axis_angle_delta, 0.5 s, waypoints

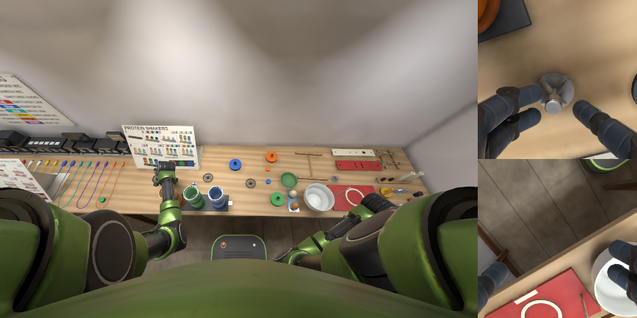R 191 -520 213, 0 0 -100, 48 88 0, 88, tips 0 -53 145, 12 52 147, -12 52 147. L 485 421 45, 0 0 -100, 41 91 0, 26, tips 0 22 146, 12 -21 147, -12 -21 147. Base. Camera 100 0 968, 50 0 -86, 0 -100 0

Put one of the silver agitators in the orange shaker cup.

right position: 0.0 0.0 0.0; gripper: 8.9; thumb: 0.0 0.0 0.0; index: 0.0 0.1 0.0; middle: 0.0 0.0 0.0
left position: 0.0 0.0 -0.5; rotation: 0.54 -0.83 -0.16 0.2; gripper: 1.7; thumb: 0.0 -0.5 0.0; index: 0.0 0.5 0.0; middle: 0.0 0.5 0.0
base: 0.0 0.0 0.0
